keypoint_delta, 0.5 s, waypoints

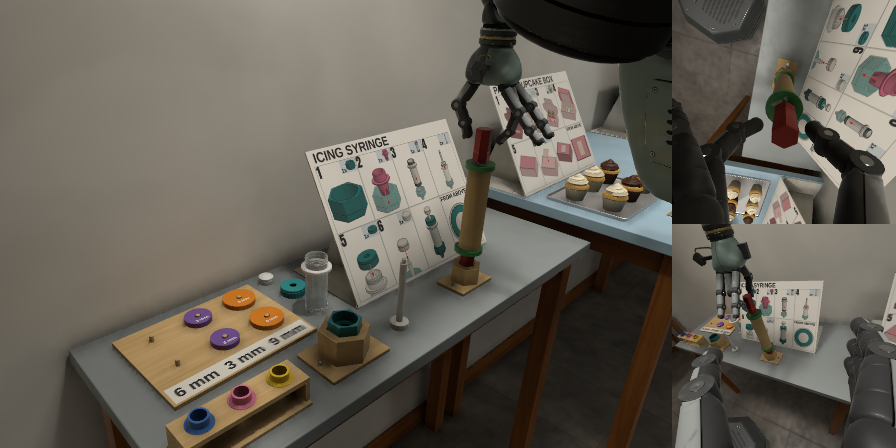R 575 175 924, -89 30 35, 39 10 91, 126, tips 0 -75 145, 23 74 147, 0 74 147, -23 74 147. L 268 236 924, -1 100 -1, -81 0 59, 43, tips 0 31 145, 23 -100 131, 0 -29 146, -23 -103 129. Base. Camera 545, 1 41 91, 100 -2 0

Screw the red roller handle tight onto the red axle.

R500500500500500500500500500 L500500500491500434510501567t500500500i500497497m500500500r500500500 B500500500
